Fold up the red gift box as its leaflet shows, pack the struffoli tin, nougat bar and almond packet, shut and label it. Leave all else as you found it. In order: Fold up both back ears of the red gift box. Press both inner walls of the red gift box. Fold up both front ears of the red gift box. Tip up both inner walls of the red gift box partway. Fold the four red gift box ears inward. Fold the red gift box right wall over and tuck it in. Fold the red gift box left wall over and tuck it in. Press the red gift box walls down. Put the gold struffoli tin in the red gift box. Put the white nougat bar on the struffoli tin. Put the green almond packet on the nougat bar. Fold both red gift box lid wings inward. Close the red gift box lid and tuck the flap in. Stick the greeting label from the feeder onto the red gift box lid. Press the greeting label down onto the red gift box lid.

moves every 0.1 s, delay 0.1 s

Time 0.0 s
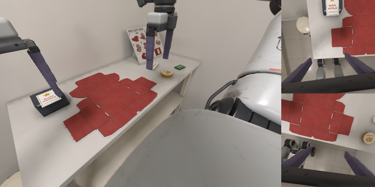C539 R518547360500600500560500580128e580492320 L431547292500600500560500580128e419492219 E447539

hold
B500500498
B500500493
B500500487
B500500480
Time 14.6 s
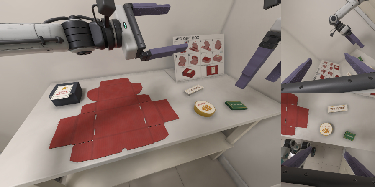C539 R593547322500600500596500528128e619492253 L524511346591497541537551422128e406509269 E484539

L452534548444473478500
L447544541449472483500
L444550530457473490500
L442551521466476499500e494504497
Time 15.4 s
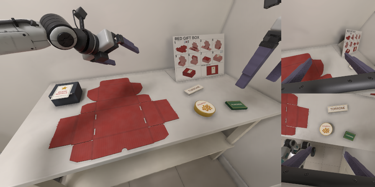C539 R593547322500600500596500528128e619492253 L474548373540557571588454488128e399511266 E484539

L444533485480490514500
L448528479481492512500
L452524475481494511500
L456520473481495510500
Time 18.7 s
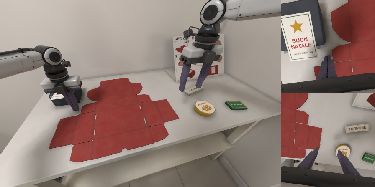C539 R550570346502600499596498526063e597492289 L418599341498600500597502526000e398525270 E484539

R455525527501500501460
R458523525501500500476e466523529
R462524523e478543530 L500500500
R475521517e489544523
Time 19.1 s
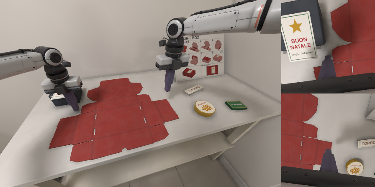C539 R530581358502600500597498526000e581502305 L418599341498600500597502526000e398525270 E484539

R490511508501501501500e499523509
hold
R500499501501500501500
R501500501
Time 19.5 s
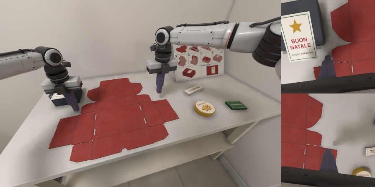C539 R523587362502600500597498525000e578514311 L418599341498600500597502526000e398525270 E484539

hold
R500493500
R500479500e500496498
R500468500e500497499
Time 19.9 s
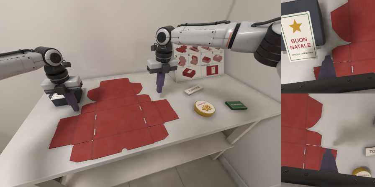C539 R523585362501600501597499525000e578513311 L418599341498600500597502526000e398525270 E484539

R500465500e499499500
R500472500e498501501
R500487499
hold
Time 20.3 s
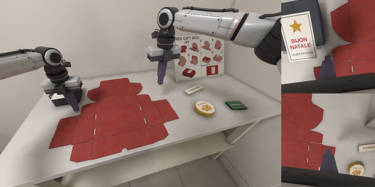C539 R523572362501600501597499525000e578512311 L418599341498600500597501526000e398525270 E484539

R500500500
hold
hold
R501499501501500500500
R503498502
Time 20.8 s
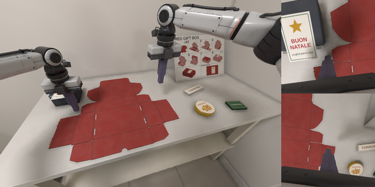C539 R523571362501600501597499525000e578512311 L418599341498600500597502526000e398525270 E484539

R506496503502499500500
R508493505504499500500
R510491506505500500500e509491494
R512489507505500500500e509488492
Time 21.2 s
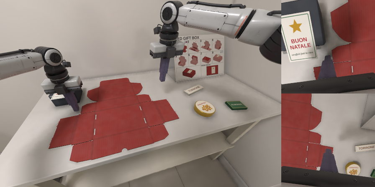C539 R526569364501600505596497526000e580512310 L418599341499600500597502526000e398525270 E484539

R514487508506499500500e512490491
R517485509506499500500e514489489
R519484509507498501500e516488487
R521483508508498501500e519488485
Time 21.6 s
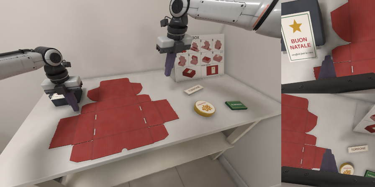C539 R533563367501599515596495527000e585507306 L418599341499600500597501526000e398525270 E484539

R522482507509498501500e520488484
R524481507509498501500e521489482
R525482506509498501500e521490480
R526482505509498501500e522491479
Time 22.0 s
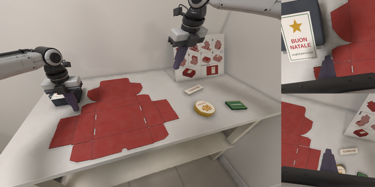C539 R543555370498596528595493530000e594501298 L418599341499600500597501526000e398525270 E484539

R526482503509498502500e524493477
R526484501509497502500e525496475
R524486500509496503500e525499474
R521487498509496504500e525502473
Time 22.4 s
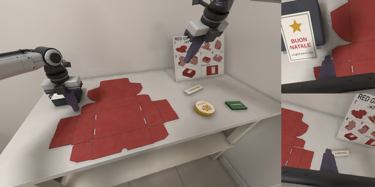C539 R554548371494591541594492533000e604499288 L418599341499600500597501526000e398525270 E484539

R518489496510495504500e526506473
R515492495510494505500e525510474
R509494493509493506500e524513475
R503495492509492506500e523517476
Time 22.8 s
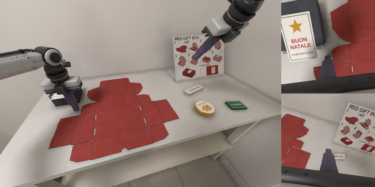C539 R562543370483583553592494539000e616501276 L418599341499600500597501526000e398525270 E484539

R498496491510492507500e521521478
R496498491509493510500e520527481
R499502494506496513500e519533485
R505507499502502517500e516539490
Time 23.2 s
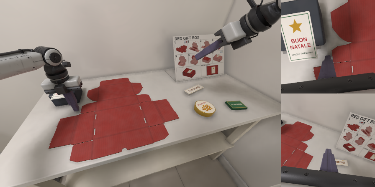C539 R561542366466571562587499549000e626511266 L418599341499600500597501526000e398525270 E484539

R510515505496507521500e512545497
R508523509491509523500e507551505
R500529510487509524500e501552512 Le501500500
R488533511485508524500e494552517
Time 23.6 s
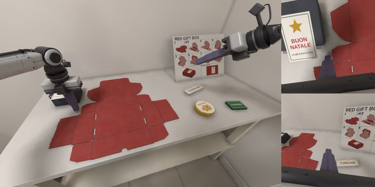C539 R564550368450562561587532538000e631531265 L418599341499600500597501526000e398525270 E484539

R472533511483505523500e487548524
R459534509482501520500e479542532
R448529506483497515500e475533534
R445527500483494510500e473522534
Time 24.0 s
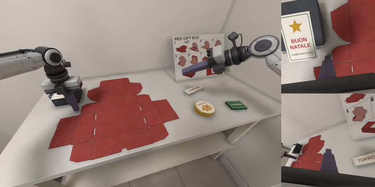C539 R550564372433557548572566522000e625553275 L418599341498600500597502526000e398525270 E484539

R448525496485492504500e473512533
R452523492487490499500e473503532
R455520490489489496500e473497530
R458517488491489494500e473492529
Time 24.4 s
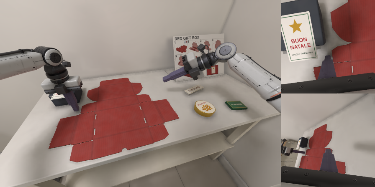C539 R527575370426562524567573515000e613559291 L418599341498600500597502526000e398525270 E484539

R463515487492489492500e473488527
R468512488493490490500e473484525
R472508489494491489500e473480523
R478506490496491488500e474478520
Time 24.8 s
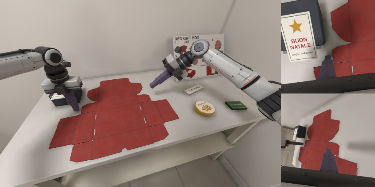C539 R511581365433574505573566518000e601554303 L418599341498600500597502526000e398525270 E484539

R484504492497492487500e475475517
R489502494498494486500e477472514
R494500496500495485500e478471512
R498497499501496485500e478472509 Le500499500
